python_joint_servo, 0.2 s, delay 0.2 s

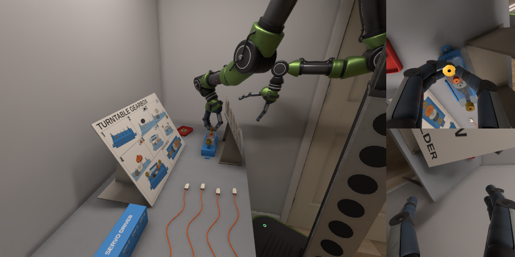R joints -15 -31 120 0 -83 0, 357 -146 172, 68 19 -71, 68 18 71, 126, tips 0 -75 146, 12 74 147, -12 74 147. L joints -22 21 54 15 -113 23, 465 41 84, 0 0 -100, -100 0 0, 14, tips 0 16 145, 12 -15 146, -12 -16 146. Torso joints 827. Base. Camera -22 749 443, 61 -69 -39, -75 -66 1
right.servo_j([-0.262, -0.548, 2.086, 0.004, -1.451, -0.001])
right.gripper.move(0.126)
right.move_thumb(0.000, -0.075, 0.146)
right.move_index(0.012, 0.074, 0.147)
right.move_middle(-0.012, 0.074, 0.147)
left.servo_j([-0.376, 0.362, 0.951, 0.258, -1.967, 0.395])
left.gripper.move(0.014)
left.move_thumb(0.000, 0.016, 0.145)
left.move_index(0.012, -0.015, 0.146)
left.move_middle(-0.012, -0.016, 0.146)
torso.move(0.827)
base.move(0.000, 0.000, 0.000)

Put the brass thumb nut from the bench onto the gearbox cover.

right.servo_j([-0.264, -0.549, 2.087, 0.003, -1.451, 0.001])
left.servo_j([-0.305, 0.266, 1.095, 0.559, -1.783, 0.934])
left.gripper.move(0.020)
left.move_thumb(0.000, 0.019, 0.145)
left.move_index(0.012, -0.019, 0.146)
left.move_middle(-0.012, -0.020, 0.146)
